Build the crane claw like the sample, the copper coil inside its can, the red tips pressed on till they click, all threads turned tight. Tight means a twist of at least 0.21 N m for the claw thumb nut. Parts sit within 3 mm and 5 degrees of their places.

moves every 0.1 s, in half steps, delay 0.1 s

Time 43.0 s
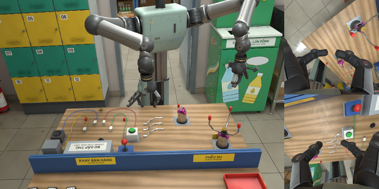C530 R496670518501600500401501512046t500467645i523600632m500531646r477600631e437575556 L621672557500600500438500422016t500518629i523398630m500484630r477398630e646570622

hold
hold
hold
hold
R503498506
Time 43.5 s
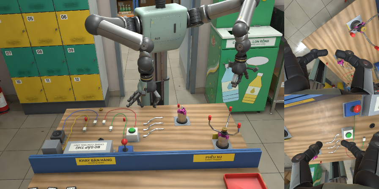C530 R497671518501600500401501512046t500467645i523600632m500531646r477603629e437575556 L621672557500600500438500422016t500518629i523398630m500484630r477398630e646570622

L500498503
hold
hold
hold
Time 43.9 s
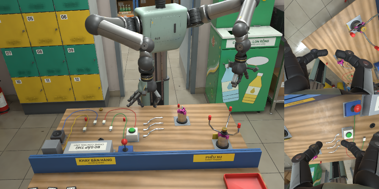C530 R497670518500600500401501512046t500467645i523600632m500531646r477603629e437575556 L621672557500600500438500422016t500518629i523398630m500484630r477398630e646570622

B501501494
B503502485
B505504474
B507506463
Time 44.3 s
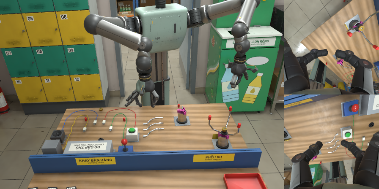C530 R492670519500600500401500516046t500467645i523600632m500531646r477603629e434575558 L617672552500600500435500424016t500518629i523398630m500484630r477398630e645570616

B509507453
B511508444
B513509438
B514510432
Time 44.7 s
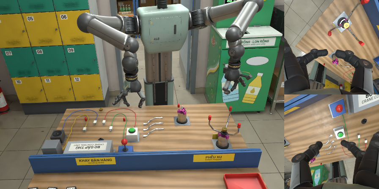C530 R472670522500600500405500532046t500467645i523600632m500531646r477603629e421575570 L602672533500600500423500436016t500518629i523398630m500484630r477398630e640570591

B514511428
B515511424
B516511422
B515511423
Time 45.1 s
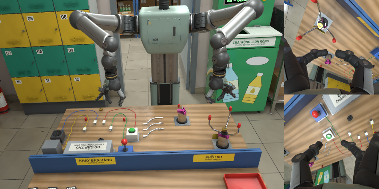C530 R450670529500600500414501551046t500467645i523600632m500531646r477603629e411575585 L579672515500600500412500453016t500518629i523398630m500484630r477398630e630570568

B515511424
B514511427
B513510433
B512509438
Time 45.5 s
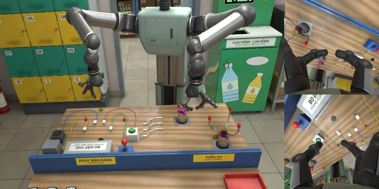C530 R424671545500600500429501571046t500467645i523600632m500531646r477603629e400575612 L545672499500600500403500477016t500518629i523398630m500484630r477398630e605570534

B511508446
B509507454
B507505463
B505504475
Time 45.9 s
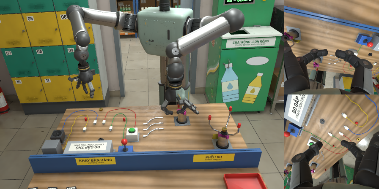C530 R411671557500600500440501580046t500467645i523600632m500531646r477603629e397575627 L524672494501600500400500491016t500518629i523398630m500484630r477398630e589570520

B503502485
hold
hold
L501500513500498500500 B500500500
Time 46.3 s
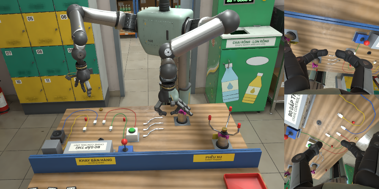C530 R409670560500600499442501582046t500467645i523600632m500531646r477603629e397575629 L521672493500600500400500494016t500518629i523398630m500484630r477398630e586570518

L498506521500494500500
L495516529501478501500
L491526538506462503500
L489540553507450502500
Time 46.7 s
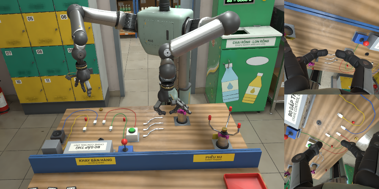C530 R409670560500600500443501582046t500467645i523600632m500531646r477603629e397575629 L519674498500600501402500482016t500518629i523398630m500484630r477398630e586572517

L486552567506444500500
L484562580504440502500
L482566587504440502500
L481566588504442499500e467544487
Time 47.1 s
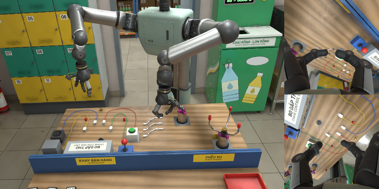C530 R409670560500600500443501582046t500467645i523600632m500531646r477603629e397575629 L515688516497600505421500438016t500518629i523398630m500484630r477398630e584583514

L479566590504444499500e455542490
L479566593503446497500e452550490
L479564593503448497500e447556492
L481562591502446496500
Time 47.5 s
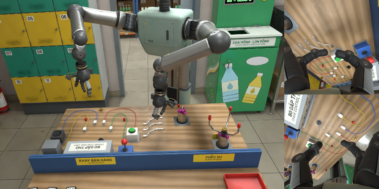C530 R409671560500600500443501582046t500467645i523600632m500531646r477603629e397576629 L510703536497600506453504412016t500518629i523398630m500484630r477398630e574593512

L481560591500444497500
L481562594500444497500
L481560591499442496500
L482558587499438496500
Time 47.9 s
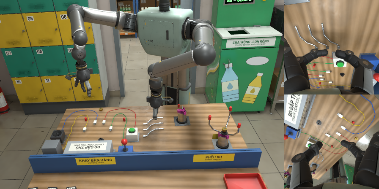C530 R409670560500600500443501582046t500467645i523600632m500531646r477603629e397575629 L506717556497600505494505400016t500518629i523398630m500484630r477398630e558608513

L483552579496438496500
L486548567496440496500e434556531
L488544555494442497500
L493544539496454498500
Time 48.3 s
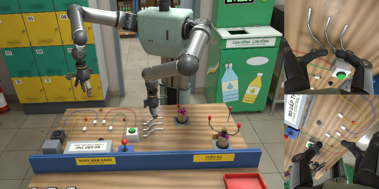C530 R409670560500600499443501582046t500467645i523600632m500531646r477603629e397575629 L502728571499600501539501408016t500518629i523398630m500484630r477398630e544621520

L499544525496470498500
L501534510499486499500
L503524503
L503512500
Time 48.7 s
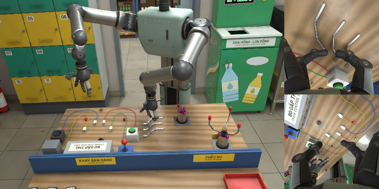C530 R409671560500600499443501582046t500467645i523600632m500531646r477603629e397575629 L501736575501600500552500414016t500518629i523398630m500484630r477398630e541629523

hold
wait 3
L504498499
hold
hold
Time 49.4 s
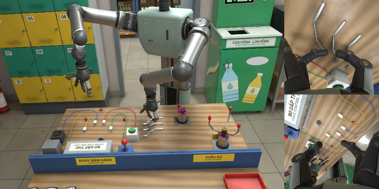C530 R409671560500600499443501582046t500467645i523600632m500531646r477603629e397575629 L501736574500600500551500414016t500518629i523398630m500484630r477398630e541629523

hold
Rt500497501m500503501
Rt500487503m500513503
Rt500476504m500528503
Rt500466501m500536500
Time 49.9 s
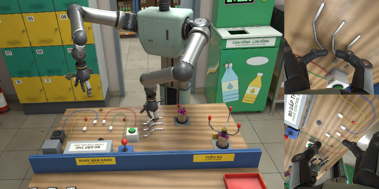C530 R409671560500600499443501582069t500457648i523600632m500544650r477603629e397575629 L501736574500600500551500414016t500518629i523398630m500484630r477398630e541629523

Rt500470498m500530497
hold
Rt500487496
hold
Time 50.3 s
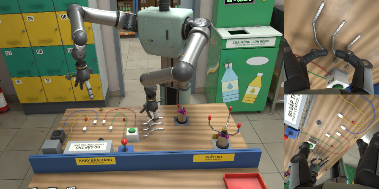C530 R409671560500600499443501582125t500430647i523600632m500572647r477603629e397575629 L501736574500600500551500414016t500518629i523398630m500484630r477398630e541629523

hold
Rt500501499i500503497m500497500 L507506502499498501500
Rt500504500m500495500 L511516503499496501500
Rt500504500 L513528505501494501500
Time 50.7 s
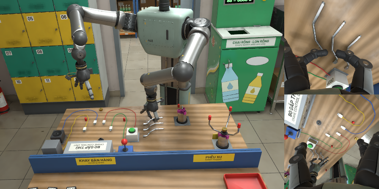C530 R409671560500600499443501582125t500428645i523599632m500570647r477603629e397575629 L502738575500600499553500415016t500518629i523398630m500484630r477398630e542630523

Rt500504500m500496500 L515536505501494501500
Rt500504500m500496500 L513536505
L507530502499498501500
Rt500502501i500503497m500495501r500499501 L504522502
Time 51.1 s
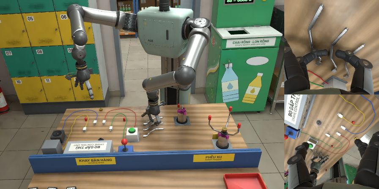C530 R409671560500600499443501582115t500432646i523599632m500565647r477603629e397575629 L504746575500600500555500417016t500518629i523398630m500484630r477398630e544636525

Rt500513503i500501499m500479503r500497503 L501512501
Rt500501499i500504497m500500499r500500499 L501504501
Rt500507501i500503497m500491501r500499500
Rt500495498i500504496m500511498r500502498
